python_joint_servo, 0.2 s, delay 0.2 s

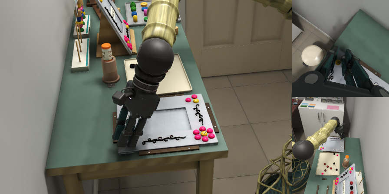R joints 112 2 80 99 88 66 -116, 646 324 863, 34 24 -91, 59 -81 0, 20. Torso joints 422. Camera 409 1018 1510, 20 -79 -58, -98 -20 -6
arm.servo_j([1.950, 0.039, 1.400, 1.728, 1.537, 1.155, -2.027])
arm.gripper.move(0.020)
torso.move(0.422)

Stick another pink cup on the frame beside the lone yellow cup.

arm.servo_j([2.018, 0.109, 1.399, 1.796, 1.523, 1.187, -1.883])
